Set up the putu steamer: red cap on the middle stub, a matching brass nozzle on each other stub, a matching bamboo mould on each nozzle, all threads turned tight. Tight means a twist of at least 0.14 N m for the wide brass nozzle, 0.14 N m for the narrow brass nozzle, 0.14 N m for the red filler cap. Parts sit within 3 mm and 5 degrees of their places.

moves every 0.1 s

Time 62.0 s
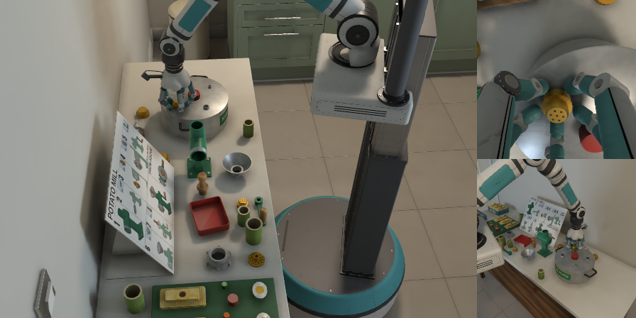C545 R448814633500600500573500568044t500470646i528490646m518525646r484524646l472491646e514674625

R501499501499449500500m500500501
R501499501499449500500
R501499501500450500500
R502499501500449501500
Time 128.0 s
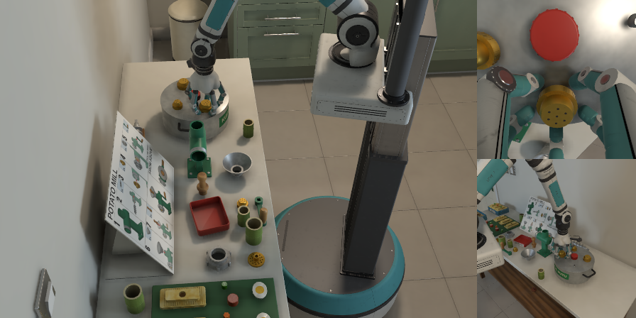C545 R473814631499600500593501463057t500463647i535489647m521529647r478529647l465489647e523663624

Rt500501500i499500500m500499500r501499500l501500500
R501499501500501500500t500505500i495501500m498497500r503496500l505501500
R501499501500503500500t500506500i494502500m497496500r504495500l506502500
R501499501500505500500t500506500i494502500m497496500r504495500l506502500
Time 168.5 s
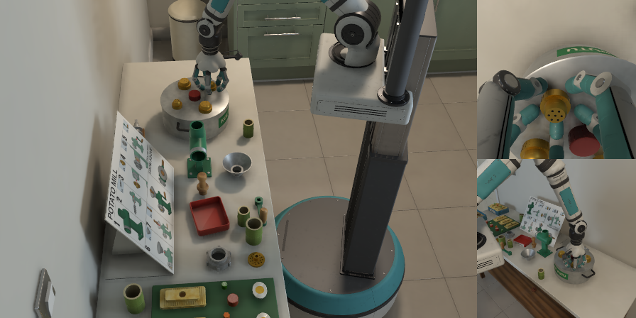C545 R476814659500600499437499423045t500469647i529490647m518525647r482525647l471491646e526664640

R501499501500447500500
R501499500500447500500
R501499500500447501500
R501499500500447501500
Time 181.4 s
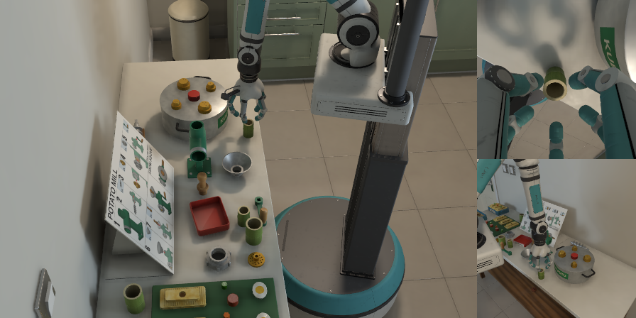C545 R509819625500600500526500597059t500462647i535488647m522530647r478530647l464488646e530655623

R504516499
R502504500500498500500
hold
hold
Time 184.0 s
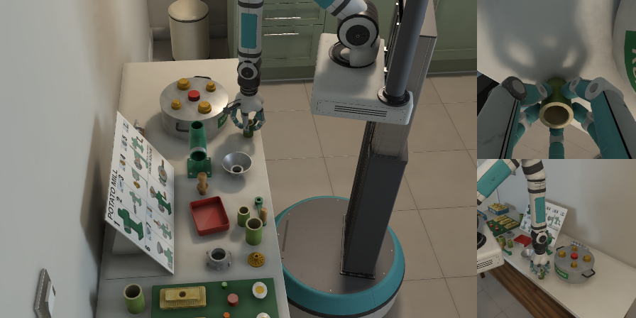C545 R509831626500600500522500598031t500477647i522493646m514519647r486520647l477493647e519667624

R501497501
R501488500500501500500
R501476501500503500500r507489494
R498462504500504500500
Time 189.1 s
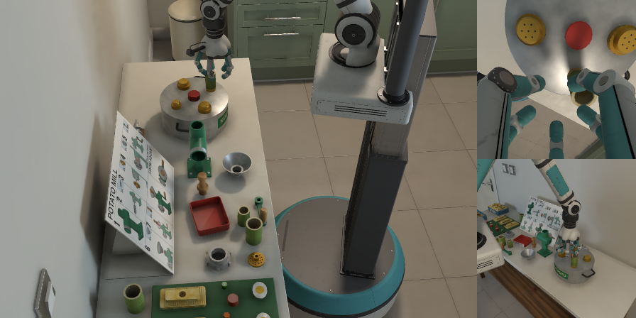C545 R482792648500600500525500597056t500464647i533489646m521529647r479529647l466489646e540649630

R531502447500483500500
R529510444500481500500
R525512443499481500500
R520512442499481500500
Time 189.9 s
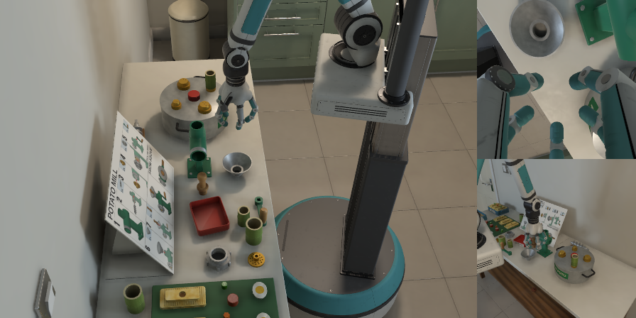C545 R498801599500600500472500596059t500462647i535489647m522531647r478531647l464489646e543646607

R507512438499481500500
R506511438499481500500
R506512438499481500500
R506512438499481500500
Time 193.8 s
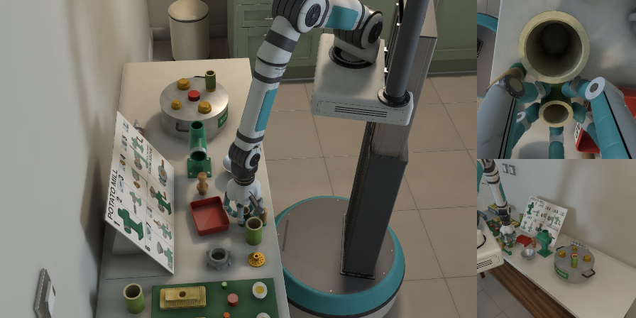C545 R505831526500600500413500549032t500475647i523493647m514519647r486519647l477492647e536677559

R500497501m493490494r508489493l512504494
R501486501
R501472502
R499457509500503500500
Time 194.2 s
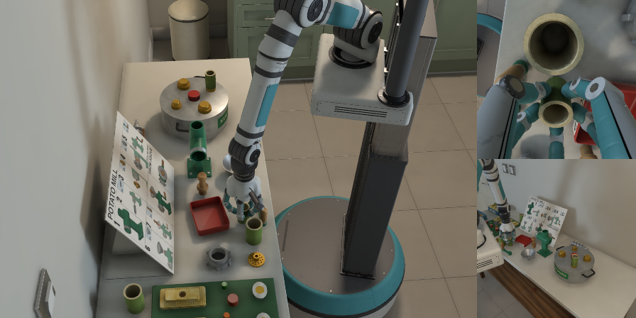C545 R505827526500600500413500549031t500476647i522493646m513518646r486519647l477492646e538672561

R498449520500506500500
R495454535500510500500
R493465549500512499500
R491476558500512499500
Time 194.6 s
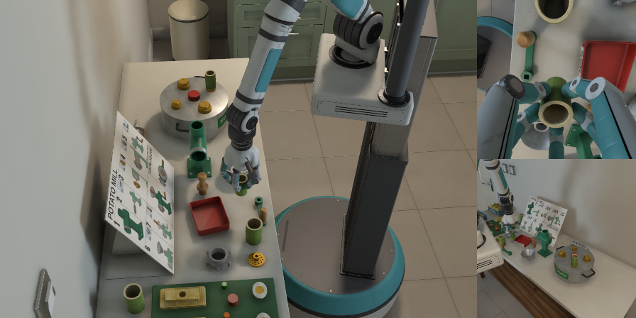C545 R503808537500600499419500558031t500476647i522493646m513518646r486519647l477492646e543657576

R490483561500512500500
R490486562501513500500
R490487562501513500500
R489487562501512500500
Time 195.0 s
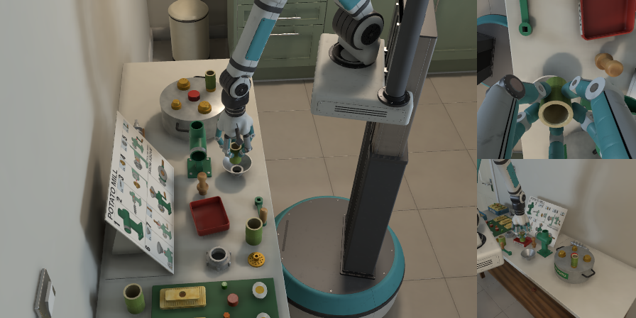C545 R498800567500600499433501574031t500476647i522493646m513518646r486519647l477492646e543649592

R488486562501512500500
R488486562501513500500
R488487561501513500500
R484487561501512500500
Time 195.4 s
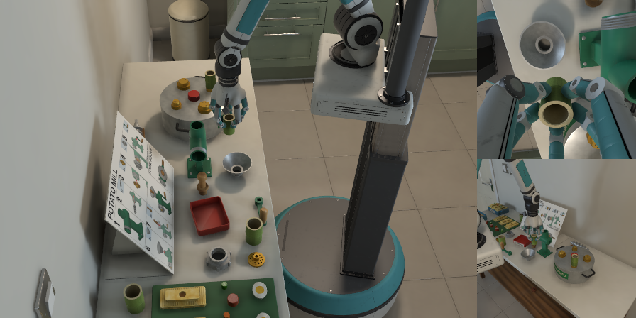C545 R492794594500600499448501586031t500476647i522493646m513518646r486519647l477492646e545645606

R479486559501512500500
R471486554501513500500
R462486549501513500500
R453487542501512500500
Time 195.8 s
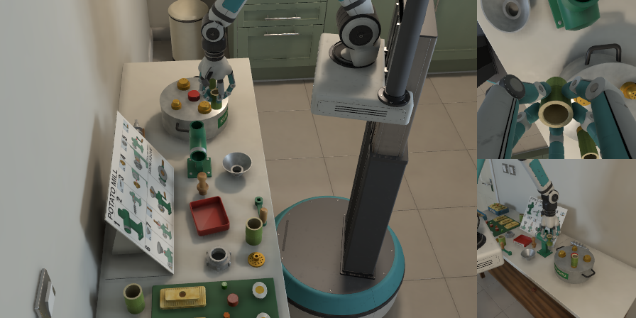C545 R480788617501600499466501594031t500476647i522493646m513518646r486519647l477492646e543646616

R448488535501512501500
R446489528501512501500t500509496i488502494l511505494
R448489523501511500500
R457491519500509500500
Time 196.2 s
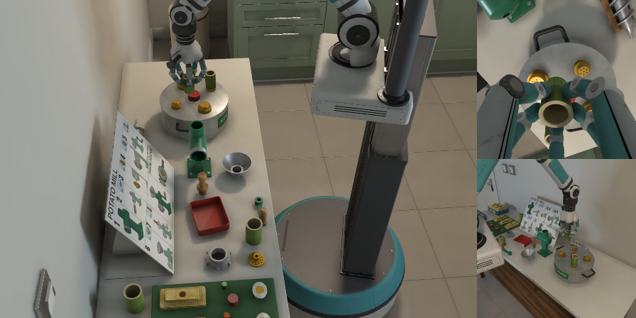C545 R459784629500600499481501598031t500476646i522493646m513518646r486519647l478493646e532653621

R469493514500507501500
R485495508
R497498502
R501499500
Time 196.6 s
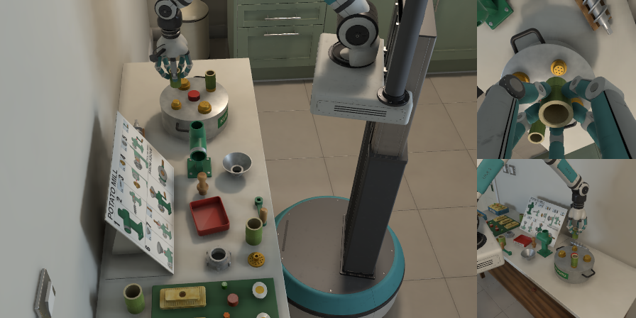C545 R448782634500600499489501599031t500476647i522493646m514518646r487519647l478493646e528657623

hold
R501500501500501500500
R500506501
R499514502
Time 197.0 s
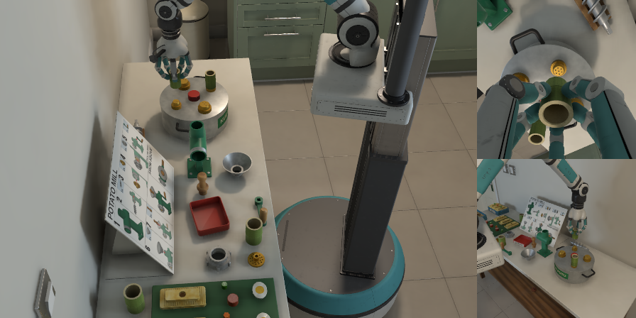C545 R448782634500600500490500600031t500476647i522493646m514518646r487519647l478493646e528658623

R498524502
R499530502
R500528501
R501521501i488503494m493492495r506489494l511504495
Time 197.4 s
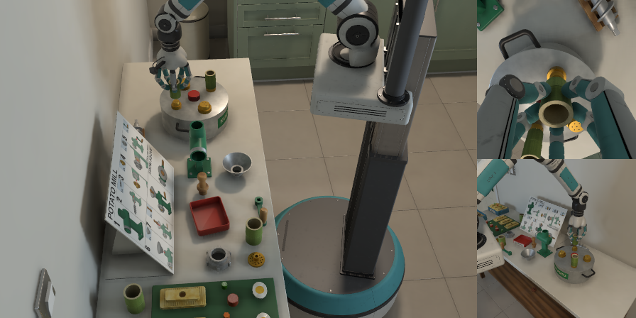C545 R447795634501600500490500600031t500476647i522493646m514518646r487519647l478493646e522664624

R502513501
R501509501
R501507501
R501508500
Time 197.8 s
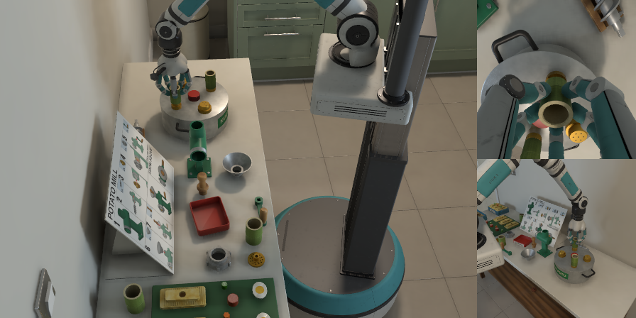C545 R447800634500600500490500600031t500476646i522493646m513518646r486518647l477493646e519667624

R501508500
R501507501
R501504501
hold
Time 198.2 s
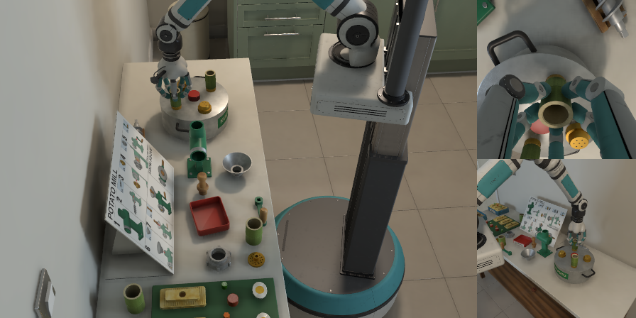C545 R446803634500600500490500600031t500476646i522493646m513518646r486518647l477493646e518668624

hold
R501499501
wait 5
Rm494491495r508490494
hold
Rt500507497i491502496m496494497r506493496l508503496
R502500501500498500500t500502499i497501499m499498499r501498499l502501499
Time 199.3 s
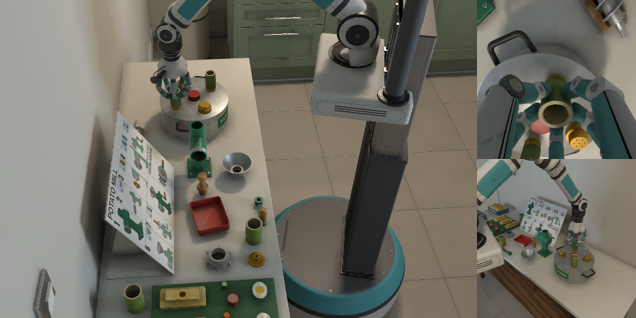C545 R446803634500600500490500600031t500476646i522493646m513518646r486519647l477493646e518668624

R502500501500496500500t500499500i501500500m500501500r499500500l499500500
R502500500500495500500r499500500
R501500500500495501500t500499500m500501500r499500500l499500500
R501500501500495501500t500499500i501499500m501501500r499501500l499500500
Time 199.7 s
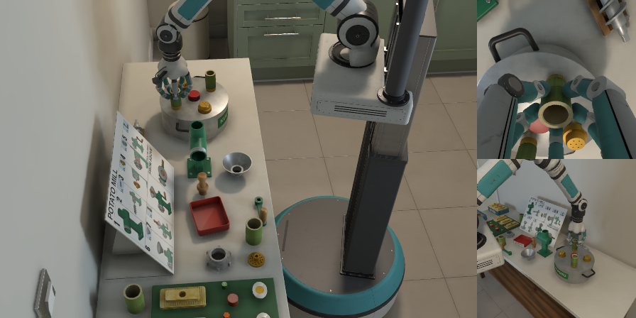C545 R447803634500600500483500599034t500474647i524493647m514520647r485520647l476492647e518668624

R502496501500496500500t500497500i503499500m502503500r498503500l497499500
R502485500t500493500i508497500m505506500r496507500l494498500
R506474498500499500500t500491500i510497500m506508500r495509500l491497500
R521470491500498500500t500489500i511496500m507510500r494510500l489496500
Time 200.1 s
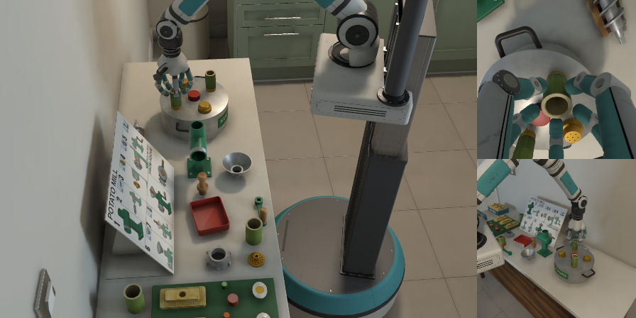C545 R447799634500600500480500598044t500469647i528491646m517524646r482524647l472491647e521664624

R538473483500497500500t500489500i511496500m507510500r493509500l489496500
R549484478500495500500m506508500r495507500l491497500
R553495474500494500500
R553503472500494499500
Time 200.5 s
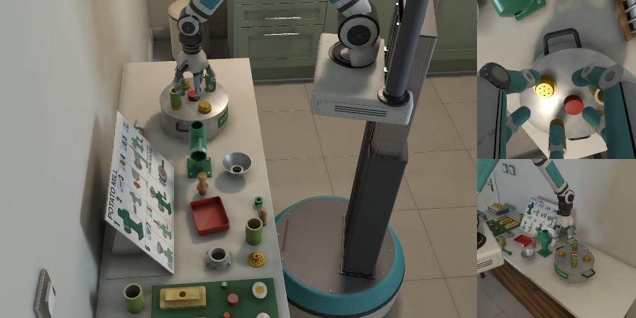C545 R464790626499600500474500596069t500457647i540487647m525534647r475534647l460487647e535652619

R552505470500493499500
R550506466499493500500
R547506461499494500500
R542506456500494499500
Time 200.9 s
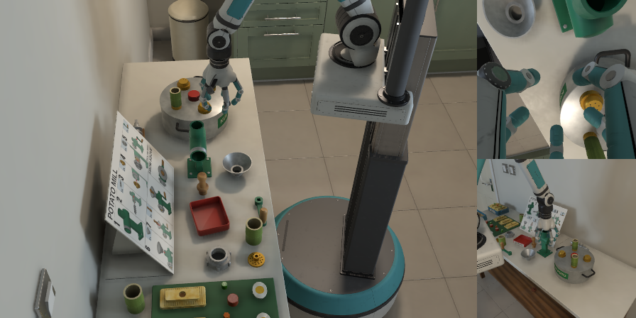C545 R486793611499600500464500593071t500456647i541487647m526536647r475535647l458486647e544645612

R537507453500493499500
R533507451499493500500
R530507449499494500500
R529506447499494500500
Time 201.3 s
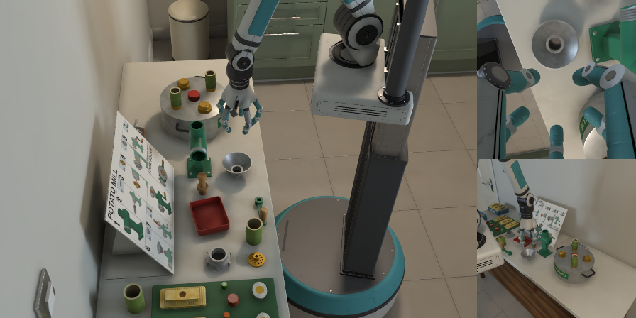C545 R503797587500600501454499589071t500456647i541487647m526536647r475535647l458486647e548644602

R528506446499493500500
R525507445499493499500
R521507444499493499500
R516506442499494500500
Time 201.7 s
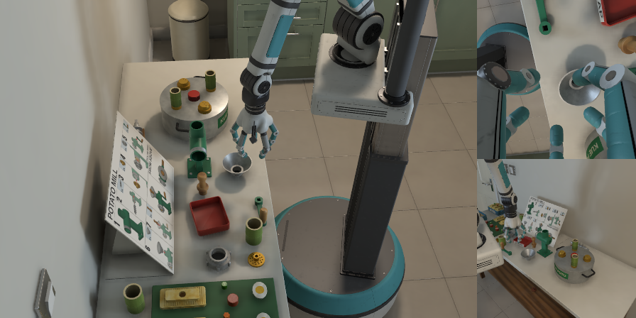C545 R513800563500600501445499584071t500456647i541487647m526536647r475535647l458486647e551646589

R510506441499494500500
R504506440499493499500
R498506440499493499500
R494507440499494500500
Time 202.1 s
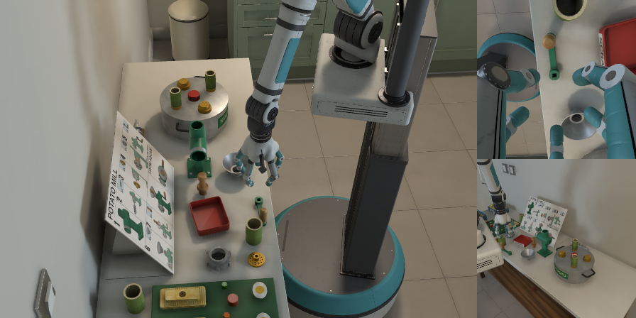C545 R516802540500600501438499578071t500456647i541487647m526536647r475535647l458486647e551652575

R493511442499494500500
R493519447499493500500
R494525455499494500500
R496528473499496500500
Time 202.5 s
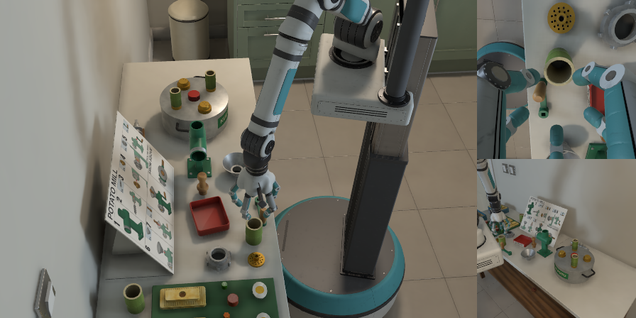C545 R513809515500600501431499572071t500456647i541487647m526536647r475535647l458486647e548665561

R498525489499497500500
R499514498
hold
R501499501
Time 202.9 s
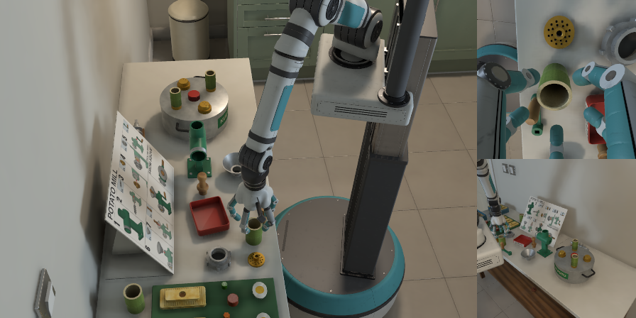C545 R512818510500600500428500570071t500456647i541487647m526536647r475535647l458486647e545671556

hold
R501501501t500503500i498501500m499498500r502497500l502501500
R501507502t500502500i499500500r501499500
R502514502t500504499i495502499m497495499r504495498l506502499
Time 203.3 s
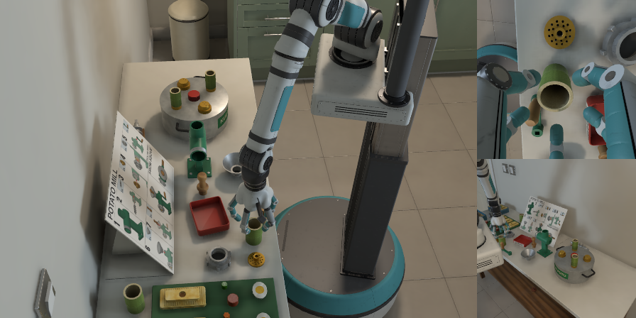C545 R512819510500600500428500570068t500458647i540487647m525534646r476534647l459487647e545671556

R502517502t500502500i499500500m499499500r501498500l501500500
R501517501t500501500r501499500l501500500
R501512501t500504499i495502499m497496499r503496499l505502499
R501507501t500501500i499500500m499499500r500499500l501501500
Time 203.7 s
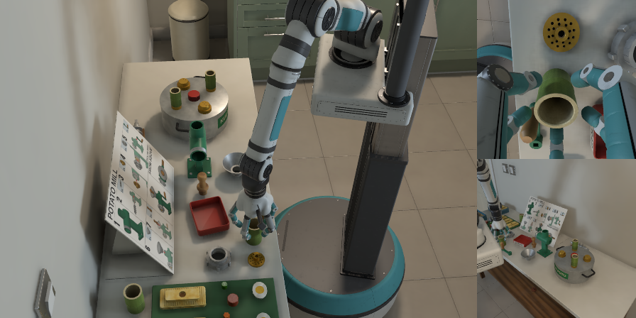C545 R512826510500600500428500570064t500460647i538487646m524533646r477532647l462487646e543676553

Rt500503499i497501499m498497499r502497499l503501499
Rt500499501i501500501m500501501r499502501l499499501
hold
Rm501501501
Rt500502500i499500500m499499500r501498500l502501500
Rt500506500i495502500m497496500r503495500l505502500
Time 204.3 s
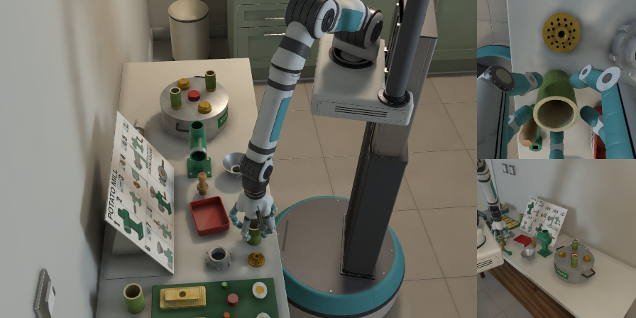C545 R512827510500600500428500570061t500462647i537488647m523532647r478531647l463488647e543677553

Rm497496500l505502500
Rt500505500i495502500m497496500r503496500l505502500
Rt500506500i495501500m497496500r503496500l505502500
Rt500506500i495501500m497496500r503496500l505502500
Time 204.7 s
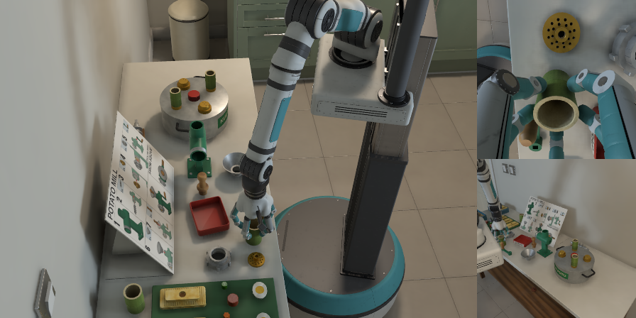C545 R512827510500600500428500570048t500469647i531490647m519527647r481526647l469490647e543677553

Rt500506500i495501500m497496500r503496500l505502500
Rt500500499i498501500m497495500r500499500l501500500
Rt500504498i495502498m497496498r503495498l505501498
Rt500508497i491503496m495492496r506491496l510503496
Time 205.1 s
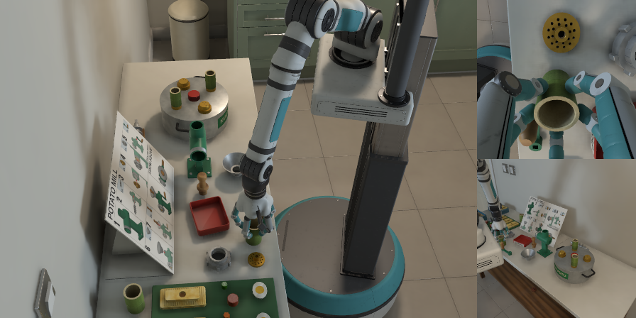C545 R512827510500600500428500570044t500471647i529491647m517525647r482525647l471490647e543677553

Rt500511496i487504494m493490494r509488494l514505494
hold
R500497501
R501486501
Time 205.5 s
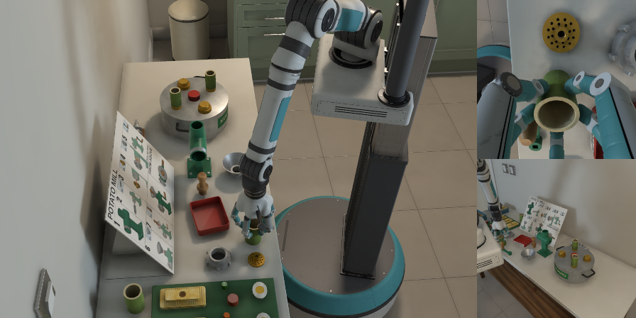C545 R512827510500600500428500570043t500472647i528491646m517524646r483524647l472491647e543677553

R501472503500502500500i489504495
R500458510500506501500
R499451521500510500500
R497456536500512500500
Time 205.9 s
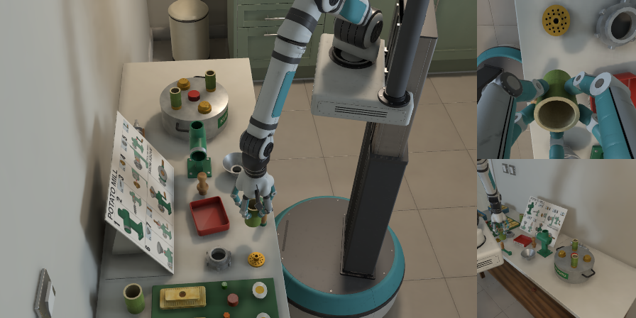C545 R512809516500600500436500577043t500472647i528491646m517524646r483524647l472491647e547664561

R495466549500512500500
R494477556500512500500
R494484559500513500500
R492488560501513500500
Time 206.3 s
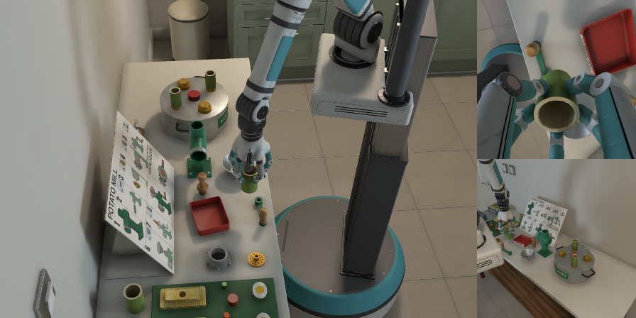C545 R509799541500600499452501588043t500472647i528491646m517524646r483524647l472491647e549652577

R490489560501513500500
R488489559501512500500
R485488559501512500500
R482488558501513500500
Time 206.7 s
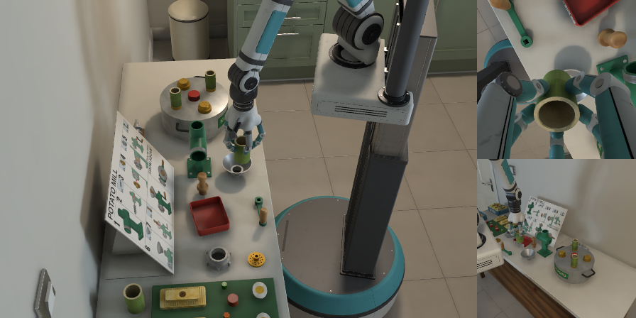C545 R503794567500600499470501595043t500472647i528491646m517524646r483524647l472491647e550646592

R481488558500513500500r507488494
R479488557501512500500
R478488557501512500500
R478489557501512500500
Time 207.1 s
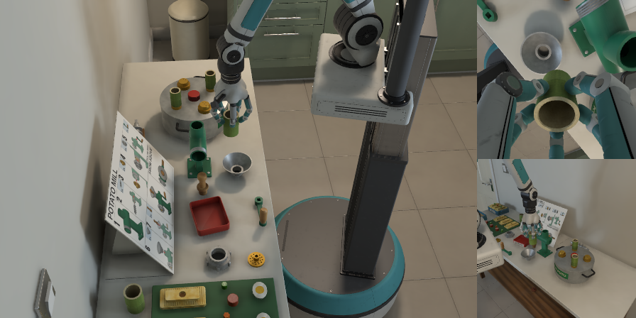C545 R495790588500600499486501599042t500472647i528491646m517524646r483524647l472491647e550643604

R478488557501513500500
R477488556501513500500
R475488556501512501500
R474488556501512501500
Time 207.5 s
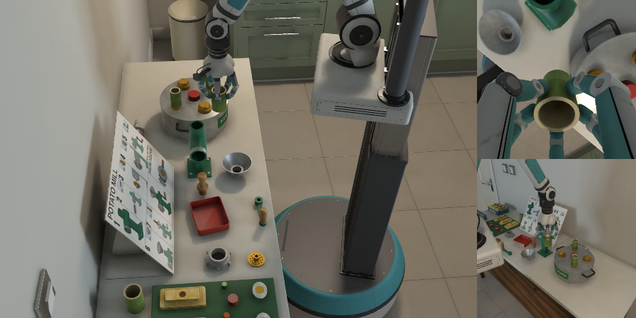C545 R484785615500600499507501600042t500472647i528491646m517524646r483524647l472491647e549643614

R472488555501512500500
R470488553501512500500
R468488552501513500500
R467488551501513500500
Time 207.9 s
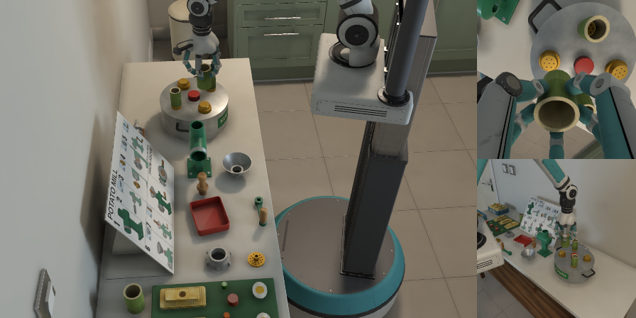C545 R472780636500600499524501597042t500472647i528491646m517524646r483524647l472491647e543646623

R466489549501512500500
R465489547500512501500
R467489544500511501500
R474491536501509500500
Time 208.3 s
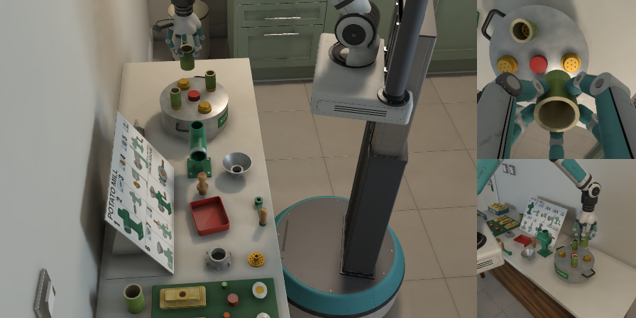C545 R457776656500600499541501591042t500472647i528491646m517524646r483524647l472491647e535653632

R483494525501507500500
R492496512
hold
hold
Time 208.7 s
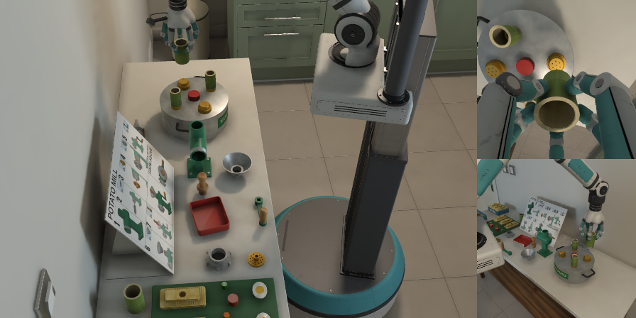C545 R452774663500600500547500588042t500472647i528491646m517524646r483524647l472491647e532656634

Rl512506494
hold
hold
R501505500
R501514500
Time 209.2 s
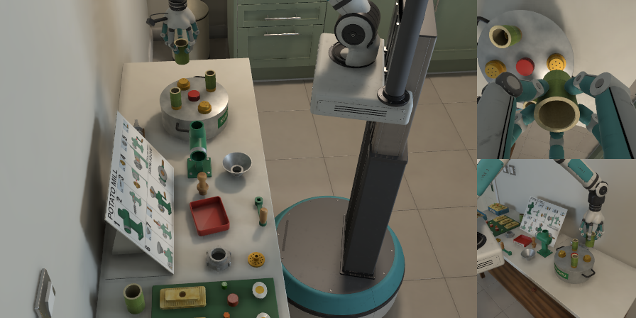C545 R452775663500600500547500588043t500472647i528491646m517524646r483524647l472491647e532656634

R500525499
R500534499
R500535499
R501529500
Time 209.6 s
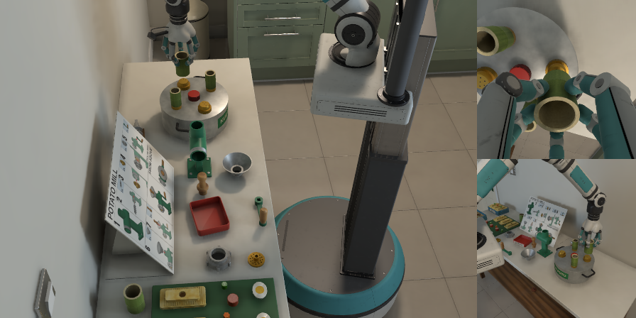C545 R451787662501600500547500588043t500472647i528491646m517524646r483524647l472491647e526662636

R501520500
R502513500500500501500
R501509500
R501508500
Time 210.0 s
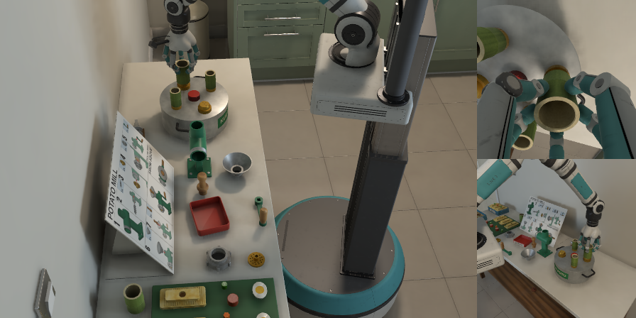C545 R451796662500600500547500588043t500472647i528491646m517524646r483524647l472491647e524666637

R501508500
R501508500
R501505501
hold
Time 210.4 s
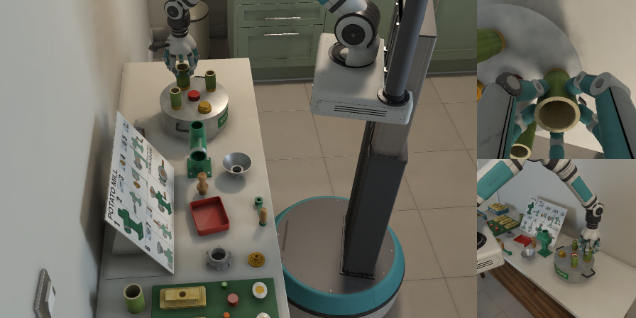C545 R451799662500600500547500588042t500472647i528491646m517524646r483524647l472491646e522667638

R502501500
hold
R501499500
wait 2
Ri489504496r506487494l512504495
hold
